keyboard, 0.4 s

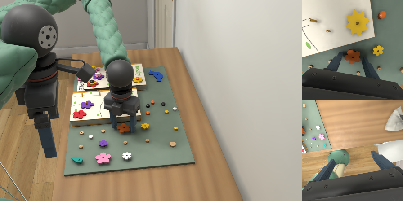R -200 433 536, 0 100 0, 18 0 -98, 110. L -104 747 945, 0 100 0, 93 0 -38, 60. Camera 775, -1 56 83, 100 1 0

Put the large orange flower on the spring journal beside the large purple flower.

L> x25
